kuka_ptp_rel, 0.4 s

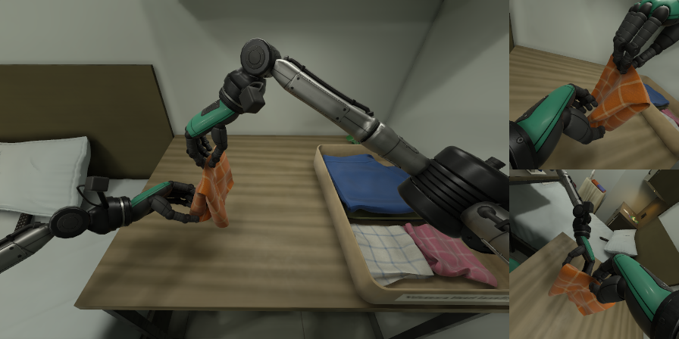R joints 85 14 -61 83 91 -81 -28, 486 93 1015, -1 1 -100, -4 100 1, 0, tips 14 46 121, 17 61 125, 3 58 125, -12 53 121, -27 55 109. L joints 6 68 -16 123 94 -26 35, 452 136 908, -4 -86 -51, -100 5 0, 42, tips 15 -19 124, 21 -75 125, 4 -75 125, -13 -75 122, -27 -78 109. Torso joints 223. Base. Head 0 32. Camera 155 0 1282, 76 0 -65, 0 -100 0

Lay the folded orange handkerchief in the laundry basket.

R: PTP_REL {A1 -0.01, A2 -0.01, A3 0.00, A4 -0.08, A5 0.01, A6 0.00, A7 -0.06}
L: PTP_REL {A1 0.35, A2 -0.40, A3 -0.37, A4 0.05, A5 -0.77, A6 0.05, A7 0.92}
L: GRIP(38.3)
L: SET_thumb({thumb_x -0.1, thumb_y -3.2, thumb_z 0.0})
L: SET_index({index_x 0.0, index_y 3.0, index_z 0.0})
L: SET_middle({middle_x 0.0, middle_y 3.1, middle_z 0.0})
L: SET_ring({ring_x 0.0, ring_y 3.1, ring_z 0.0})
L: SET_little({little_x 0.0, little_y 3.2, little_z 0.0})
